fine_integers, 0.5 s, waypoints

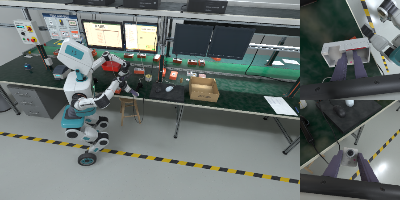R 535 -86 923, 61 22 -76, 33 -94 0, 44. L 408 200 870, -31 12 -94, -67 -73 12, 18. Base. Camera 386 -1268 1838, 19 74 -64, 98 -22 3
53454,-8567,92301,-28018,-4826,-10350,4390,40780,20031,86963,-28722,11570,5248,1757,0,0,0

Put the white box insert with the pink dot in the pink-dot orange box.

53453,-8572,92315,-28021,-4827,-10351,3393,40052,22138,85684,-29454,5466,6788,968,-8,0,-1
